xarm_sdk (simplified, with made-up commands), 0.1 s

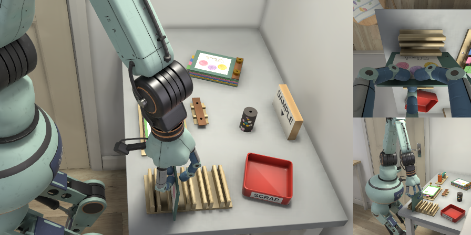R 307 -204 894, 14 0 -99, 51 86 7, 13, tips 0 -12 132, 11 6 133, -17 10 147. Base. Camera 199 -667 1558, 15 68 -72, 99 -14 7
arm.set_servo_cartesian([306.9, -204.1, 893.7, 175.8, 6.7, 148.8])
arm.set_gripper_position(80)
arm.move_thumb(0.0, -12.3, 132.2)
arm.move_index(10.8, 6.5, 132.9)
arm.move_middle(-16.5, 9.8, 146.9)
base.move(0.0, 0.0, 0.0)

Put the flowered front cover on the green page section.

arm.set_servo_cartesian([306.9, -204.4, 894.1, 175.7, 6.7, 148.8])
arm.set_gripper_position(0)
arm.move_thumb(0.0, -12.3, 132.1)
arm.move_index(10.9, 6.1, 132.5)
arm.move_middle(-3.5, 1.8, 142.9)
base.move(-0.1, -0.1, 0.0)
